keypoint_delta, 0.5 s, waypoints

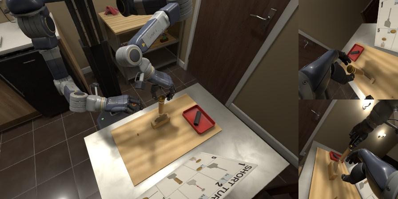R -86 546 380, 57 82 5, 82 -57 7, 44, tips 15 17 125, 24 76 126, 6 76 126, -10 40 66, -21 39 60. L 38 482 396, 0 100 -1, -100 0 -10, 37, tips 15 -21 124, 24 -72 125, 7 -73 125, -10 -40 66, -22 -39 59. Base. Camera 1521, -3 78 62, 100 4 0

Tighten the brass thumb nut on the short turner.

R500499502496504497503500498t500500500i500500500r500499499l501500499 L499499500522501457478501547t500500500m500499500r500500500l500500499 B500500500
